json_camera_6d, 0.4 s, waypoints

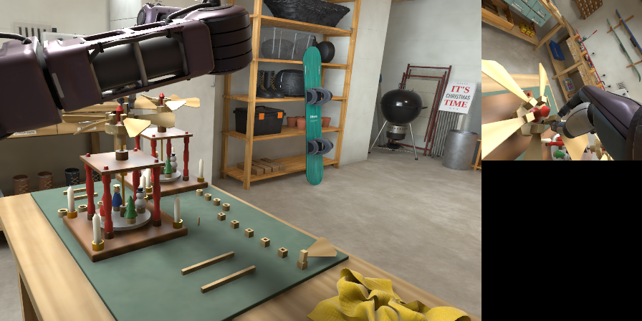R -261 -132 824, 0 87 49, -93 -18 33, 1, tips 13 29 105, 13 49 106, 6 37 55, -8 35 49, -18 35 44. Base. Camera 422, 6 -96 -26
{"arm": {"position": [-0.261, -0.132, 0.824], "rotation": [-0.374, 0.453, -0.809, -0.927, -0.180, 0.328], "gripper": 0.001, "thumb": [0.013, 0.029, 0.105], "index": [0.013, 0.049, 0.106], "middle": [0.006, 0.037, 0.055], "ring": [-0.008, 0.035, 0.049], "little": [-0.018, 0.035, 0.044]}, "base": [0.000, 0.000, 0.000]}

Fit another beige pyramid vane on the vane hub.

{"arm": {"position": [-0.262, -0.122, 0.827], "rotation": [-0.374, 0.453, -0.809, -0.927, -0.180, 0.328], "gripper": 0.000, "thumb": [0.013, 0.038, 0.103], "index": [0.014, 0.039, 0.103], "middle": [0.006, 0.037, 0.055], "ring": [-0.008, 0.035, 0.049], "little": [-0.018, 0.035, 0.044]}, "base": [0.000, 0.000, 0.000]}
